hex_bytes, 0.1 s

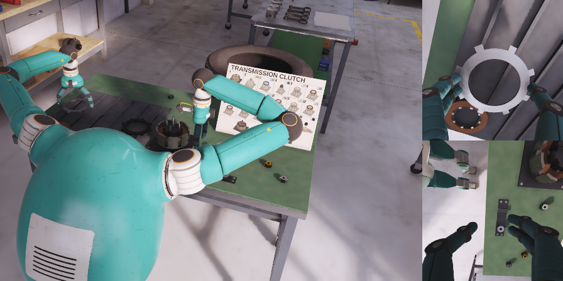R 20 774 1111, 0 100 1, 16 -1 99, 52, tips 0 -35 145, 12 34 146, -12 35 147. L -525 888 1489, 1 100 1, 99 -1 11, 112, tips 0 68 146, 12 -61 147, -12 -60 147. Base. Camera 945, 5 57 82, 100 -8 0

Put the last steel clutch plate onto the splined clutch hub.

8008008008008008009668008008008008008008008008007918EF78E8008008003BC800800800800800800800800800800800800
